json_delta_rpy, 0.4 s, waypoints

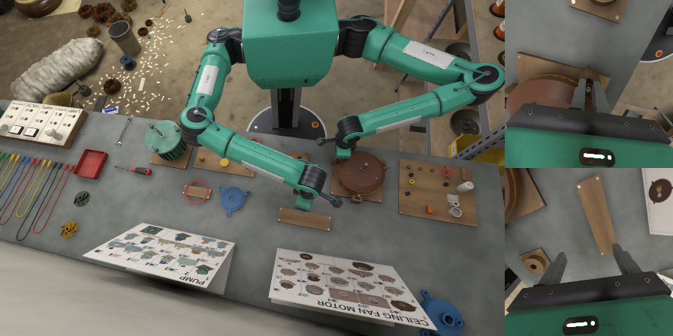R 632 46 934, 0 0 -100, 93 -36 0, 80. L 426 194 854, 0 0 -100, -100 9 0, 12. Base. Camera 864 -38 1810, -38 -11 -92, -2 99 -12

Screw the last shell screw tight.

{"right": {"position": {"x": -0.2, "y": 0.2, "z": 0.3}}, "left": {"position": {"x": -3.9, "y": 1.8, "z": 0.0}, "rotation": {"roll": 0.1, "pitch": 0.2, "yaw": -29.3}, "grip": 0.06}}
